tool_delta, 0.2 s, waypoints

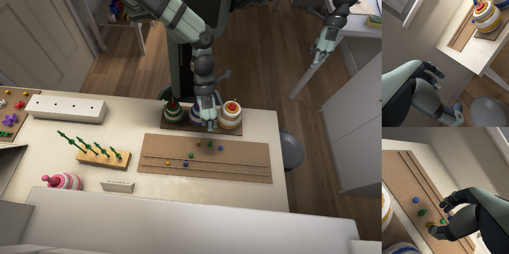R 78 597 339, 5 100 1, 14 1 -99, 37, tips 13 14 104, 20 64 105, 5 63 105, -9 34 55. L 453 517 557, 0 100 0, 27 0 96, 38, tips 13 -5 95, 13 -74 96, 5 -37 62, -8 -34 55. Base. Camera 1478, 2 88 47, 100 -2 0

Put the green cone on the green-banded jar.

R501515519500498482495t500504500i500498500m500498500r500499499 L500500500500500500501t500500500i500500501m500500500r500500500 B500500500
